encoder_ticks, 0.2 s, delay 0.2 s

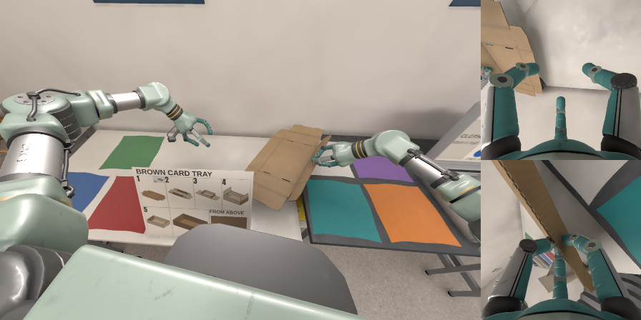R joints 64 49 -71 83 119 -64 -154, 592 -204 985, 24 62 -75, -92 -10 -37, 0, tips 0 -7 146, 7 5 146, -6 1 146. L joints 92 51 -109 76 144 -67 -49, 580 280 1018, 11 -51 -85, -18 83 -53, 76, tips 0 46 147, 40 -23 147, -40 -23 147. Torso joints 474. Base. Head 12 50. Camera 102 16 1505, 63 13 -77, 21 -98 0
2772,2601,1238,2992,3406,1319,294,0,0,-7,146,7,5,146,-6,1,146,3095,2629,808,2913,3689,1285,1495,76,0,46,147,40,-23,147,-40,-23,147,474,0,0,2048,2183,2617

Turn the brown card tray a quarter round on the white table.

2785,2547,1257,2865,3523,1165,137,36,0,18,128,-23,-18,117,26,-15,117,3043,2575,810,2923,3629,1373,1513,76,0,47,146,40,-23,147,-40,-23,146,474,0,0,2048,2182,2617
